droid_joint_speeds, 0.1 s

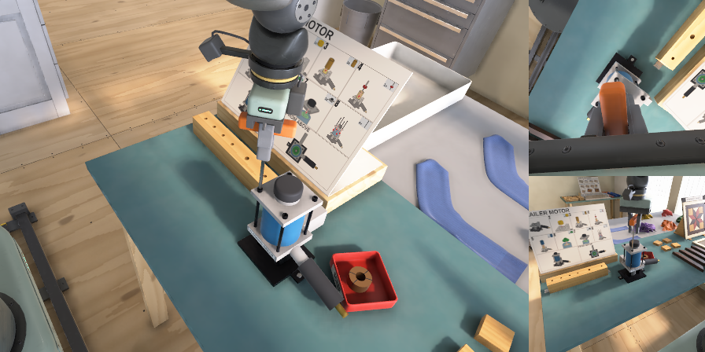R joints 17 16 17 107 -6 58 -129, 502 -21 1097, 0 0 -100, 75 66 0, 19. Torso joints 574. Camera 200 -342 1474, 49 51 -71, 78 -62 9

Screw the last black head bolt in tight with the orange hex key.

[0.01, 0.03, 0.02, 0.04, -0.02, -0.06, -0.22, 1.00, 0.000]
